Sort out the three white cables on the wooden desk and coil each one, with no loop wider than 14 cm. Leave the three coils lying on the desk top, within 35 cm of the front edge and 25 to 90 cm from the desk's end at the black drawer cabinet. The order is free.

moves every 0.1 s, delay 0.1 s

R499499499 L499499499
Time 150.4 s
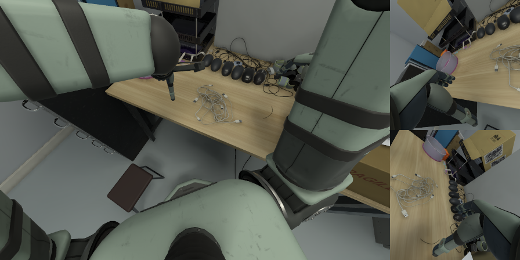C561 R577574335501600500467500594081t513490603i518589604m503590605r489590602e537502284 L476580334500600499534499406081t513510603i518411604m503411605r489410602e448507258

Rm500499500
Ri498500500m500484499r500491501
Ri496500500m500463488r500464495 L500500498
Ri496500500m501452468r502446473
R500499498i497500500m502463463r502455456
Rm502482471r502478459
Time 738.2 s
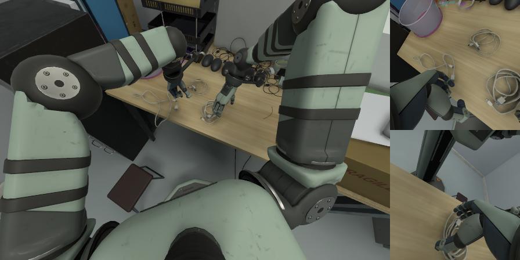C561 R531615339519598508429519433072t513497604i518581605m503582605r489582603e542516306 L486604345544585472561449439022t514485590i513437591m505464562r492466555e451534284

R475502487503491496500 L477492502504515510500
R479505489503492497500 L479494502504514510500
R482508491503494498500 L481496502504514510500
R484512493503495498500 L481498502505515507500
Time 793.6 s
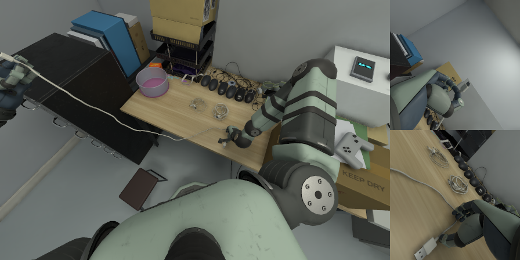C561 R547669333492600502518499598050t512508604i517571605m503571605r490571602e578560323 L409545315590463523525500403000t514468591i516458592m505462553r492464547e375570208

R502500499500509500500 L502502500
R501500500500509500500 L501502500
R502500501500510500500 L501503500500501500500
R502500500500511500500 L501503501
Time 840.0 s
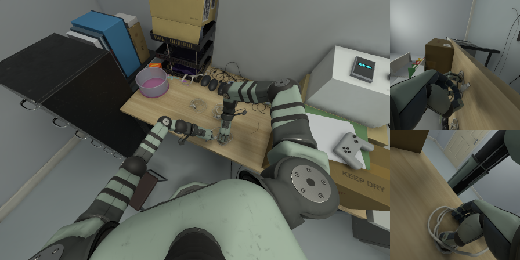C561 R543669332508600496472499404043t513511605i517567606m504567605r490568602e570578326 L521665329544582537413530539000t513468591i516458592m505462553r492464547e443623272

R501500499500497500500 L503501493496490492500
L503501494498492495500
R500499498500499500500 L501500496499495497500
hold
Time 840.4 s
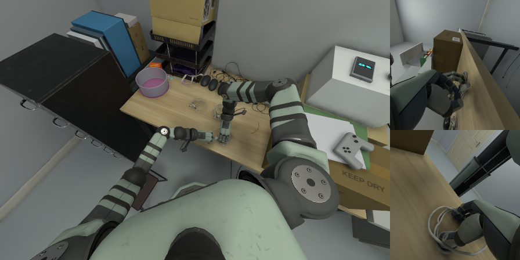C561 R544669332508600496475498403043t513511605i517567606m504567605r490568602e569578326 L522665327547579539412539527000t513468591i516458592m505462553r492464547e442629265

hold
R499499499
hold
hold
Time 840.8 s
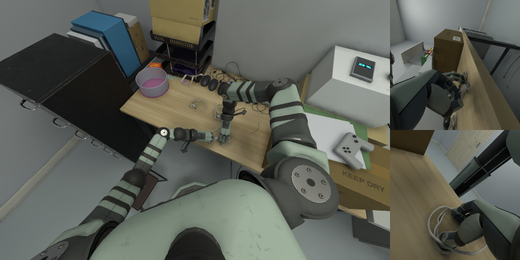C561 R544669332508600496475498403043t513511605i517567606m504567605r490568602e569578326 L522665327547579539412539527000t513468591i516458592m505462553r492464547e442629265

L500499499
Le495496505
hold
R500498499 Le493496505
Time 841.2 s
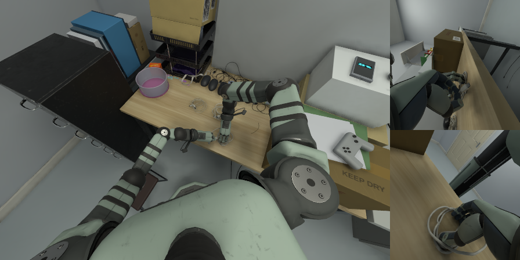C561 R544669332508600496475498403043t513511605i517567606m504567605r490568602e569578326 L522665327547579539412539527000t513468591i516458592m505462553r492464547e440629265

R500494498501498500500 L499499498500499499500
R500487498501497500500e500488501 L500499498499498499500
R500479498500496500500e498481503 L501499497499497499500
R504476499e499477501 L502499496499495499500
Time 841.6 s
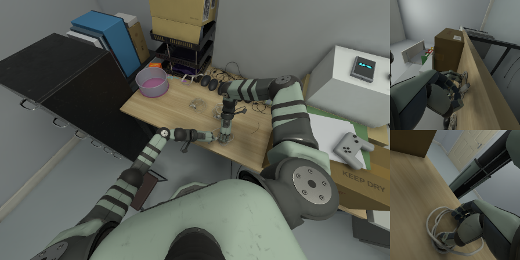C561 R544664332508600497479499402043t513511605i517567606m504567605r490568602e570573326 L522665327547579539412540524000t513468591i516458592m505462553r492464547e439629265

R509476500e504478499 L503500495498492499500
R515478501500502500500e509482496 L506500495497489499500
R520482501500504500500e511486494 L509501494497486499500
R522485502500505500500e511487494 L510501493498485499500
